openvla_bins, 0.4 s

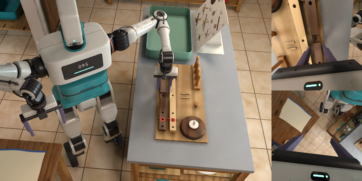R -375 153 1220, -1 62 79, 89 -35 29, 128. L 166 -15 1692, 0 61 79, -100 -6 5, 53. Base. Camera 2225, 1 -61 -79

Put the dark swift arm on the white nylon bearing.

128 128 128 128 128 128 255 127 134 136 128 128 128 25 128 128 128
